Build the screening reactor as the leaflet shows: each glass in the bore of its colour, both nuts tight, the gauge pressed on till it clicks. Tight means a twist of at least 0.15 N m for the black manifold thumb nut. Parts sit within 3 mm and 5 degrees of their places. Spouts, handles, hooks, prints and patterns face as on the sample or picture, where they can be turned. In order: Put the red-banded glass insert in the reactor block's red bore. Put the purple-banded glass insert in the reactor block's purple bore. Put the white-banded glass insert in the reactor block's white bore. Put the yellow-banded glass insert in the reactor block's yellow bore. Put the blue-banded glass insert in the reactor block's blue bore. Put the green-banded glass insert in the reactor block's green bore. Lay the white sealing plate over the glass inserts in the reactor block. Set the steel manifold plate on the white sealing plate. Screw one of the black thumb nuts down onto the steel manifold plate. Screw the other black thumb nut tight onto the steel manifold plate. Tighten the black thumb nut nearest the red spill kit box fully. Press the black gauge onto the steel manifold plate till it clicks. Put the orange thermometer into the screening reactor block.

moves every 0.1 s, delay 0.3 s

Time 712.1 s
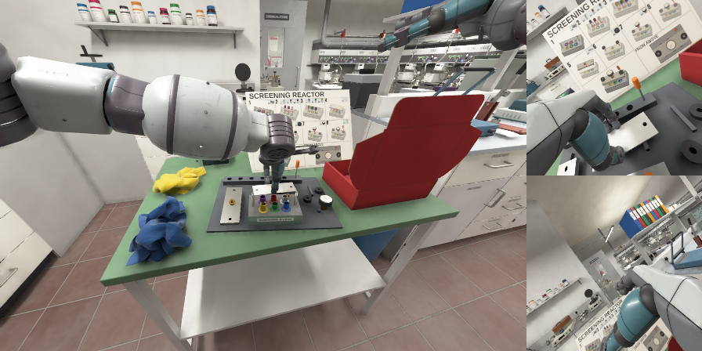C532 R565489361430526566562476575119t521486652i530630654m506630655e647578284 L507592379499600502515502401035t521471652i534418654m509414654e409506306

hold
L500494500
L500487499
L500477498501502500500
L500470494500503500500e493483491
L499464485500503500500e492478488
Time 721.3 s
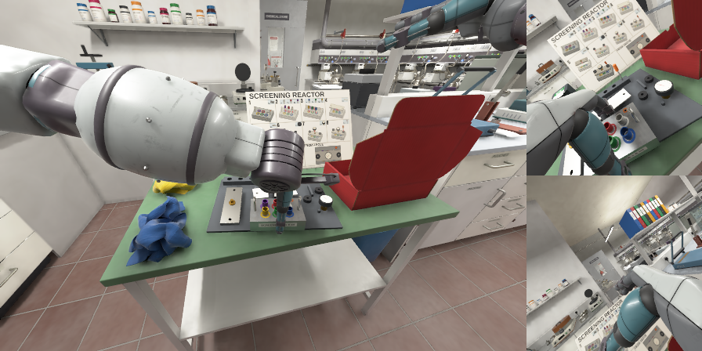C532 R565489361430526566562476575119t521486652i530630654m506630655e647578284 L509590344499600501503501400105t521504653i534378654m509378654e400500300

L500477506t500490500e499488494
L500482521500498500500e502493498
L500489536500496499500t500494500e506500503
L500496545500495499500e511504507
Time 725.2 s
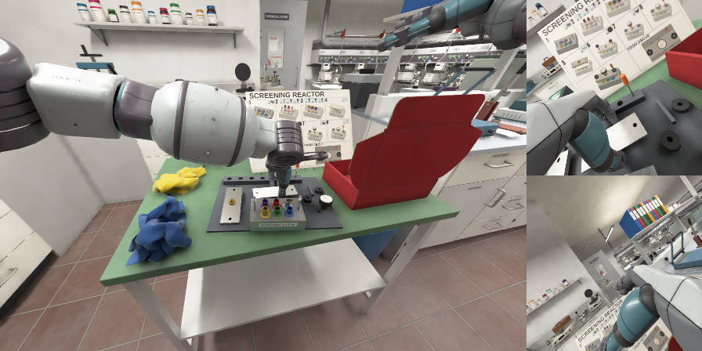C532 R565489361430526566562476575119t521486652i530630654m506630655e648578284 L512595374499600501515501401054t522479653i533405655m509405655e412507307

Lt502476495i499511498m500510497
hold
Lt502476495i499513498m499512497
hold
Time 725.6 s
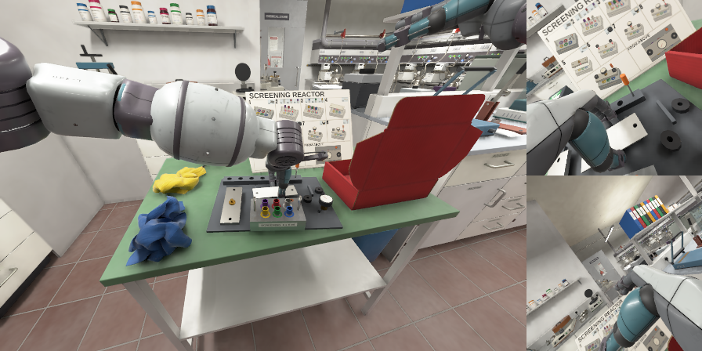C532 R565489361430526566562476575119t521486652i530630654m506630655e648578284 L512595374499600501515501401050t521478653i534407655m509407655e412507307

hold
L500493500
L500484500
L500475498500502500500e497486494
L500469493500503500500e496482492
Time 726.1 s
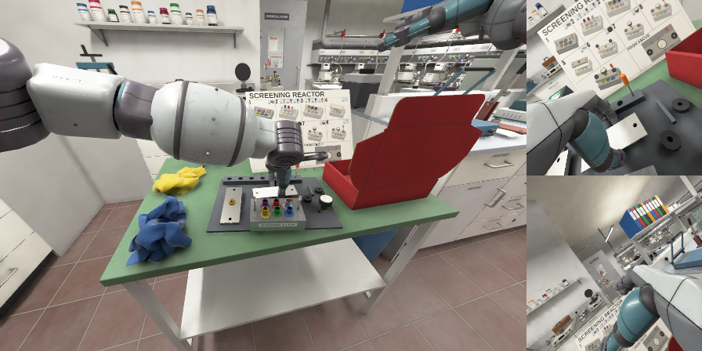C532 R565489361430526566562476575119t521486652i530630654m506630655e648578284 L512595374499600501515501401050t521477653i534407655m509407654e412507307

L500464484500503500500e492479489
L500464475500503500500e490478487
L499470465500504500500e486479485
L499478459500504500500e486481485
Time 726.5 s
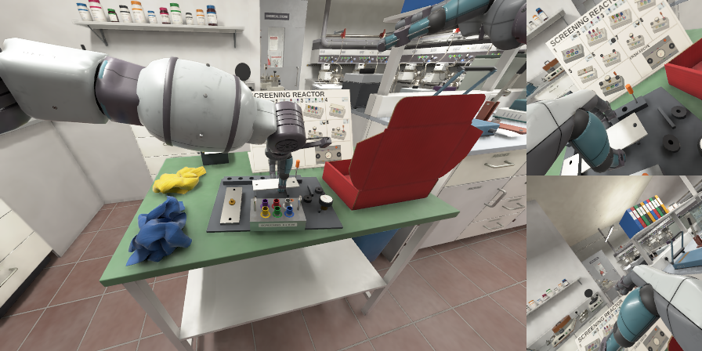C532 R565489361430526566562476575119t521486652i530630654m506630655e647578284 L512584372499600501512501401050t521477653i534407655m509407654e410502305

L499488457499504500500
L500497458499504500500
L499505470
L500510483499501501500e499498499
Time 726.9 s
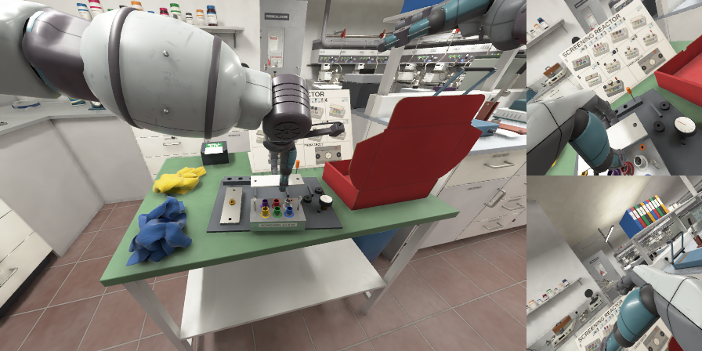C532 R565489361430526566562476575119t521486652i530630654m506630655e647578284 L511572359500600502508502400050t521477653i534407655m509407654e404493299

L500508493
L501503498
hold
hold
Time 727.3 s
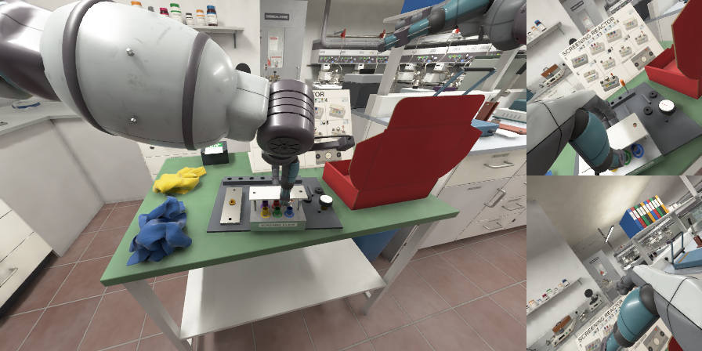C532 R565489361430526566562476575119t521486652i530630654m506630655e648578284 L511574345499600502504502400050t521477653i534408655m509407654e401492297

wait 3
L500501500
L500502499500501500500
L500504499
L499505500
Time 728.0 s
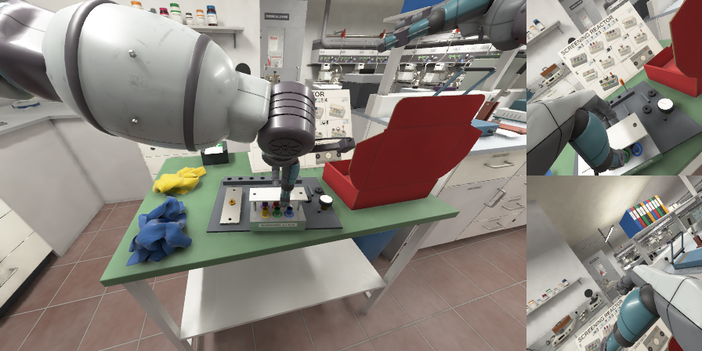C532 R565489361430526566562476575119t521486652i530630654m506630655e647578284 L511574345499600501504501400050t521477653i534408655m509407654e401491297

L499505500
L500503500
hold
L500500500
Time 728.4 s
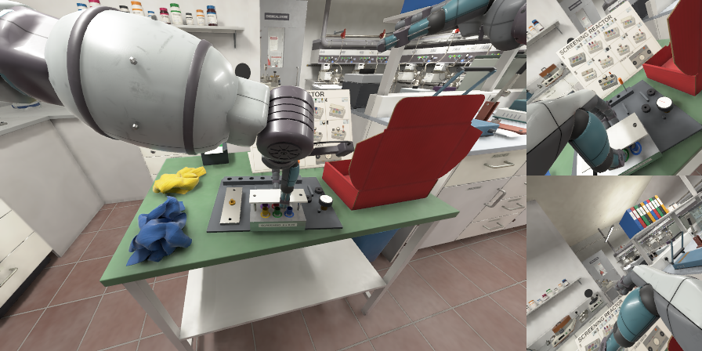C532 R565489361430526566562476575119t521486652i530630654m506630655e648578284 L511576345499600501503501400050t521477653i534408655m509407654e401493297

hold
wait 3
L500504500
L500509500501499500500
L500512500
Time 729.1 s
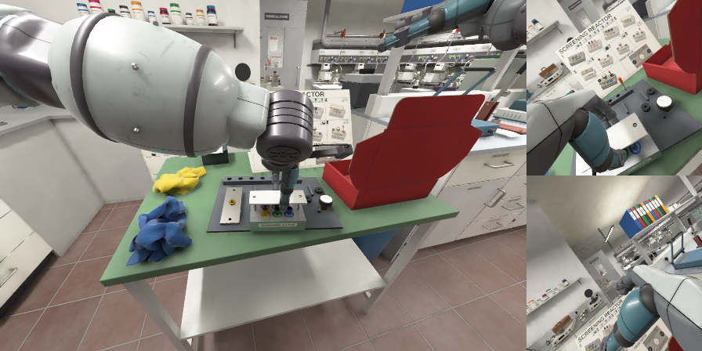C532 R565489361430526566562476575119t521486652i530630654m506630655e648578284 L511577344499600501503501400050t521477653i534408655m509407654e401493297

L500511500t503477496i498513498
L500509500
L500506500t502482497i499510498m500509498
L500503500t500494499i500503499m500503499
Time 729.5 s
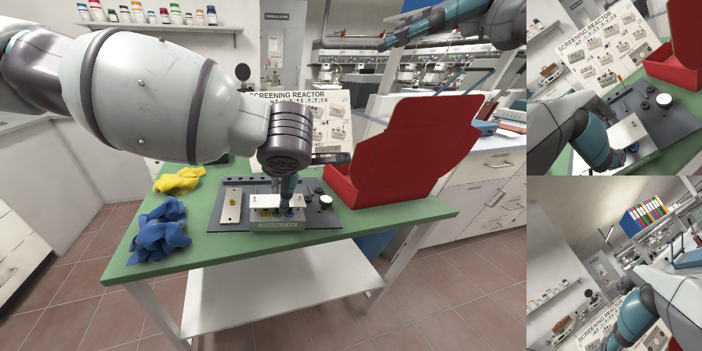C532 R565489361430526566562476575119t521486652i530630654m506630655e647578284 L511581345499600502504502400050t521477653i534408655m509407654e402495298

Lt499500500i501499500m500499500
Lm500499500
Lt499500500i500499500m500499500
Lt500500499i500499500m500499500
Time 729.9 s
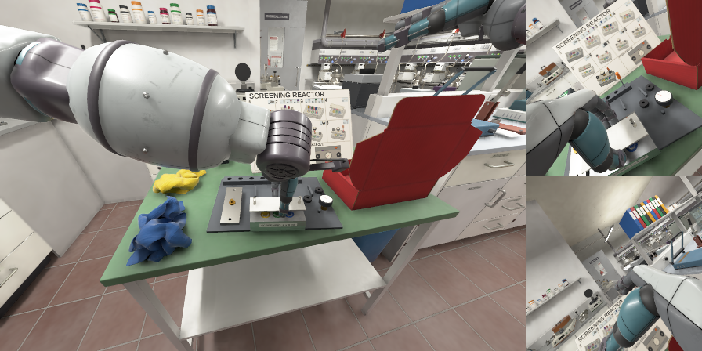C532 R565489361430526566562476575119t521486652i530630654m506630655e648578284 L511583345499600502504502400051t522479653i533407655m509407654e402497299

Lt500502500i500497500m500497500
Lt500505500i500494500m500494500
Li500495500m500496500
Lt500502500i500498500
hold
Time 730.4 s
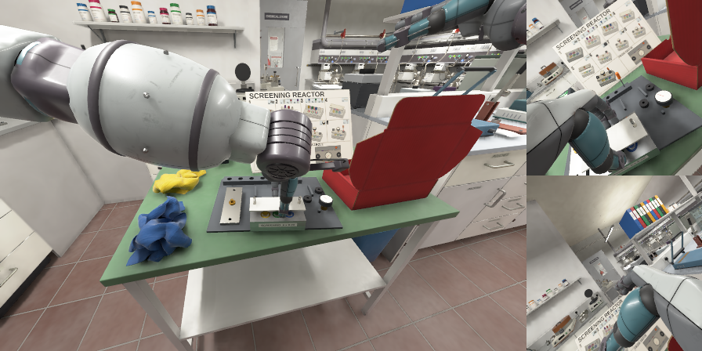C532 R565489361430526566562476575119t521486652i530630654m506630655e647578284 L511583345499600502504502400055t521480653i534405655m509404655e402497299

hold
L500491500t500499500m500501500e500491496
L500481500
L500476499500501500500
L498477500500502500500
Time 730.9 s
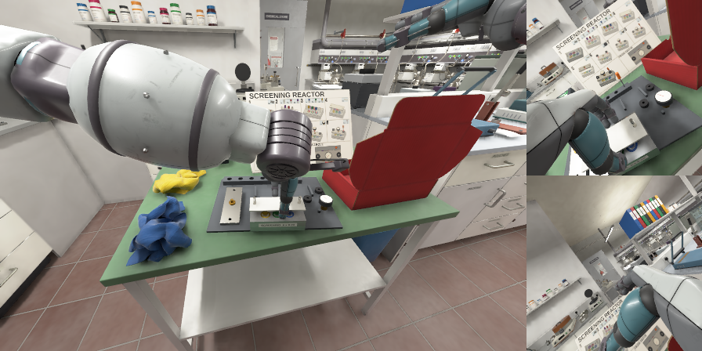C532 R565489361430526566562476575119t521486652i530630654m506630655e647578284 L511583345499600502504502400063t521484653i534401655m509400655e402497299

L492485503500508500500
L487492505501515501500e474503487
L483497506501518501500e469506485
L482498506501518500500e468510485
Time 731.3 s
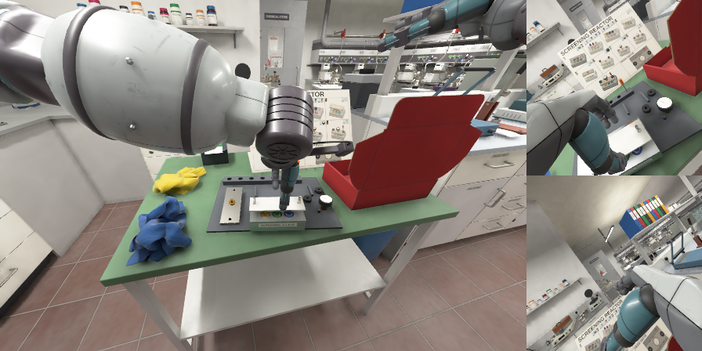C532 R565489361430526566562476575119t521486652i530630654m506630655e647578284 L511574345499600502502502400062t521483653i534401655m509401655e400492297

L482500505501517500500e468513485
L482501505501517500500e471513485
L483501506501518500500e472513485
L483500506501518500500e474512485
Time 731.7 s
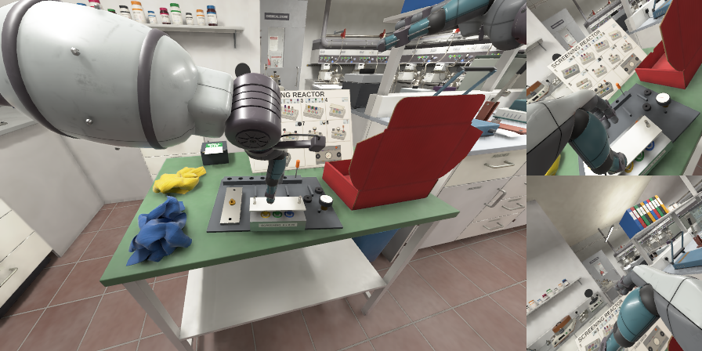C532 R565489361430526566562476575119t521486652i530630654m506630655e648578284 L504572347499600504477503403062t521483653i534401655m509401655e388495291

L482502505501518500500
L482502505501517500500
L483503506500517500500
L483503506500518501500
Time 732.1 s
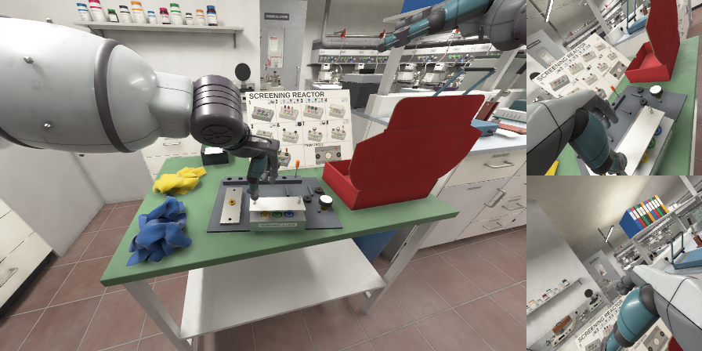C532 R565489361430526566562476575119t521486652i530630654m506630655e647578284 L497572349499600506452505412062t521483653i534401655m509401655e376500284

L483504506501518501500e486513491
L483504506501517500500e487514492
L483505506501517500500e489518495
L483505505501518500500e489522496
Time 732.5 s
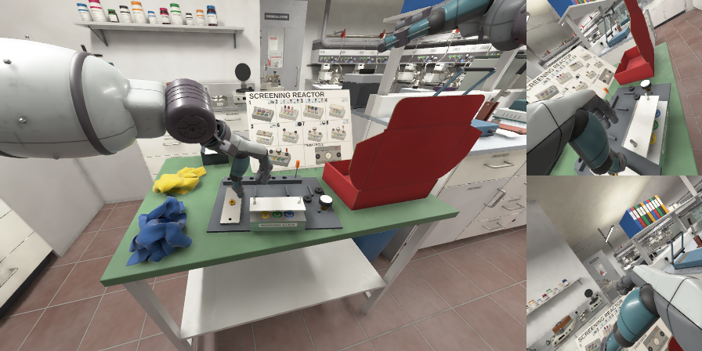C532 R565489361430526566562476575119t521486652i530630654m506630655e648578284 L489573352500600507430505428062t521483653i534401655m509401655e368507280

L484508505501518501500e491523498
L484508506501518501500e494522500
L486510505501518501500e496522502
L487511504501518501500e498521503
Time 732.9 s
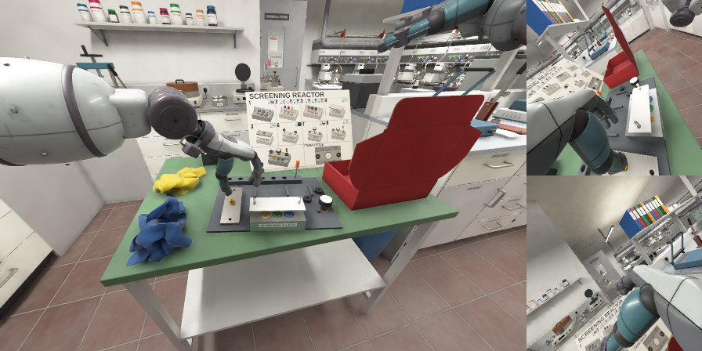C532 R565489361430526566562476575119t521486652i530630654m506630655e647578284 L483575354502600508416506447062t521483653i534401655m509401655e362514277

L488513504501518501500
L490515503501517501500
L494517502500514501500
L498515501500510501500
